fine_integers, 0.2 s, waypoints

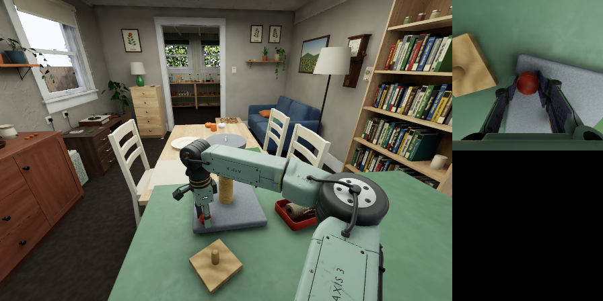R 694 180 51, 6 -4 -100, 84 55 2, 39. Base. Camera 246 18 519, 89 18 -42, 20 -98 0
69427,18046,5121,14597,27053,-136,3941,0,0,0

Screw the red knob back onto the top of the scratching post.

69427,18046,6521,14450,27055,-45,3182,-10,-8,-5
